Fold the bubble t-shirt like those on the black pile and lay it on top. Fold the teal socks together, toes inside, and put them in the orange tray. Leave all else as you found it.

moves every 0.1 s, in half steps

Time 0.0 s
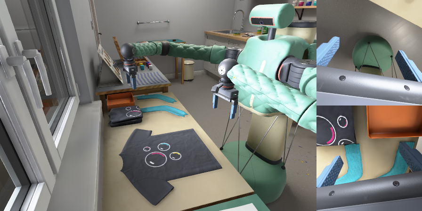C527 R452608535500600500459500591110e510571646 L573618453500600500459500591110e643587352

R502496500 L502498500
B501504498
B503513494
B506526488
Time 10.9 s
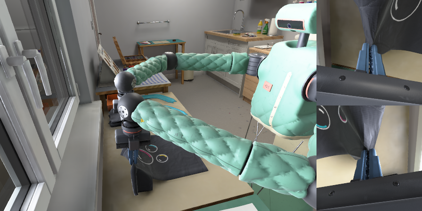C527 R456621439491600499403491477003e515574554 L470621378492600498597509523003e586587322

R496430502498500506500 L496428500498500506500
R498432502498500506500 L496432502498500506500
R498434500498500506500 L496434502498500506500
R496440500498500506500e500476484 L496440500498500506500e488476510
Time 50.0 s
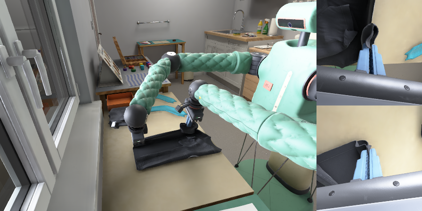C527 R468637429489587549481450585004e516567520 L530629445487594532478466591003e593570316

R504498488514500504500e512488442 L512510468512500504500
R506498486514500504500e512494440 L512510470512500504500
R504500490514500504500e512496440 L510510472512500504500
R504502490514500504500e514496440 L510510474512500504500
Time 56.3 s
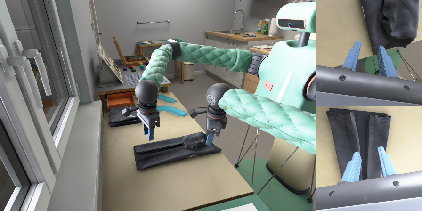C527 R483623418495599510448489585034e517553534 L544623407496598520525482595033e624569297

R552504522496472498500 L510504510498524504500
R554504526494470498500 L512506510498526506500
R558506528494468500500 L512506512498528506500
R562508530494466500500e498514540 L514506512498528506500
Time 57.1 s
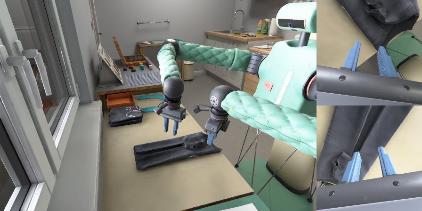C527 R508627429494600498414495552034e517555553 L549627411496598519562487577033e623571297

R572508534494462498500e502520542 L514510512496534506500
R570508532494462498500e502522540 L514508512496534506500
R570508532494462498500e502526538 L514508512498532506500
R568508532492462498500e504522538 L514506512498532506500
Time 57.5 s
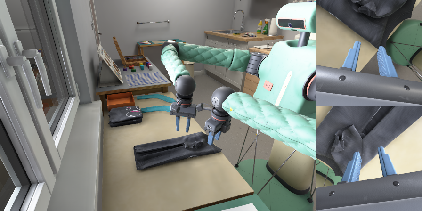C527 R523629435496600492404498526034e518558563 L551630413496598519579492561033e622572298

R566508530492464498500 L514508512498530506500
R564506530494466498500 L512506512498530506500
R560506526494468498500 L512506510498528506500
R556506526494468498500 L512506510498526504500
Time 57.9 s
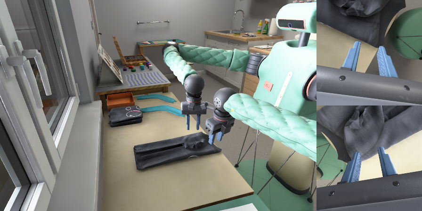C527 R535631441499599487400500502034e519562571 L554631415496598518590496543033e622574298

R552506524496472498500 L510506510498524504500
R546504522496476500500e502516520 L508504510498522504500
R544504518496478500500e502512516 L508504508498520504500
R536502516496480500500e502512516 L508502506498516504500
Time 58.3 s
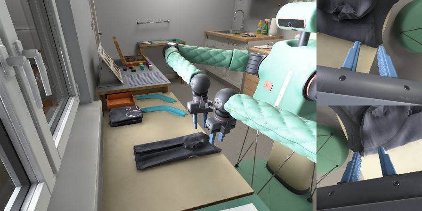C527 R545633444502599484401500485034e520564576 L555633416496598517596499529033e621574298

R528504514498484498500e502512510 L508502504498512502500
R520500510498490498500 L506498504498508502500
R512500508498494500500 L504498504500506500500
hold
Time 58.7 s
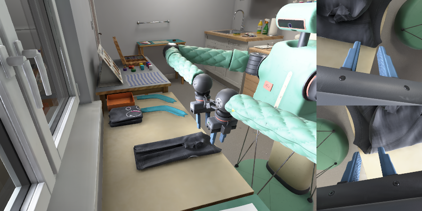C527 R548633446504598483402500478034e521565578 L556633417496598517597500523033e620575298

R504498502 L500498502500500500500
hold
hold
R500502502 L502502502e496500502
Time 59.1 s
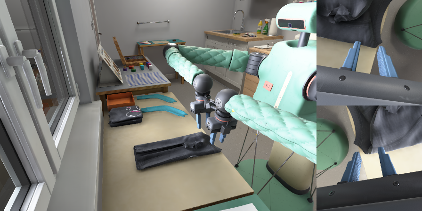C527 R548633446504598483402500478034e521565578 L556634417496598517597500523033e620575298

R500510502 L502510504e496502500
R502518502 L502518506
R502526502 L502526506
R502530500 L502530506
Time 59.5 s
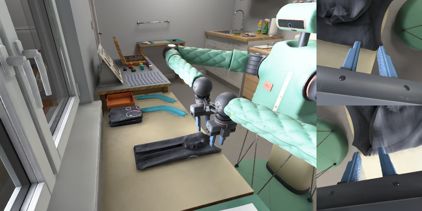C527 R548638446504598483402500478034e520567577 L556638417496598517597500523033e620576299

R500532500 L504532506
R502528500 L504528504
R502526502 L502524504
R502520502 L502518504
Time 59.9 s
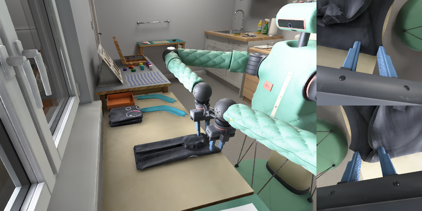C527 R548644446504598483402500478034e520571577 L557644418496598517597500523033e619579299

R500516502 L502516502
R500510502 L502510502
R502506502 L500506502
hold
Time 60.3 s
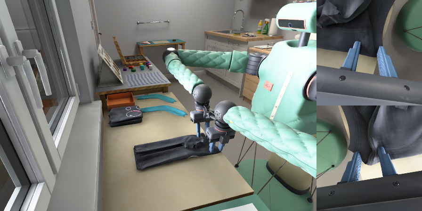C527 R548646446503598483402499478034e520573577 L557646418496598517597500523033e619581299

hold
R500504502
hold
R500504502500500498493 L502504502500500500493
L500504500
R498504502500500498490 L496504500500500498490
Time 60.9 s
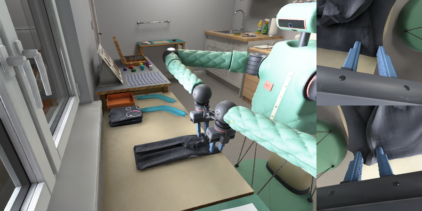C527 R548646446503598483403499478024e520573577 L556646418495598517597501523024e619581299

R496504500500500498494 L494504500500500498500
R496504500500500498490 L496504502500500498490
R496504500502500500495 L496504502
R496504502502500500497 L496504502500500500496
